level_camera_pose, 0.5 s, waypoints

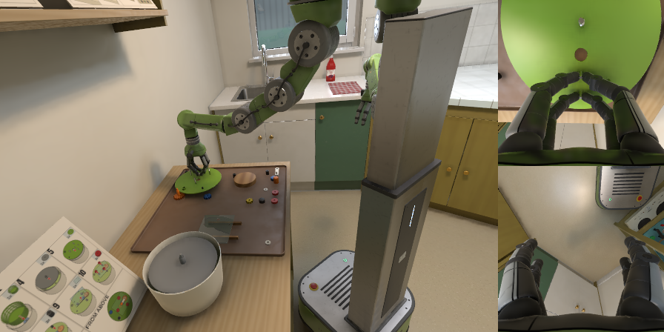R 541 509 1266, 0 100 0, -81 0 -58, 126, tips 18 -74 147, 18 74 147, -18 74 147, -18 -74 147. L -300 603 1068, 0 100 0, -99 0 13, 0, tips 18 7 146, 18 -9 146, -18 -9 147, -18 8 146. Base. Camera 647, -6 49 87, 99 12 0
R635627566500600500419500442126t500500500i500500500m500500500r500500500 L425651517500600500401500513000t500500500i500500500m500500500r500500500 B500500500

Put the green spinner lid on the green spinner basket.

L425636509500600500401500513000t500490495i500514493m500515493r500486494
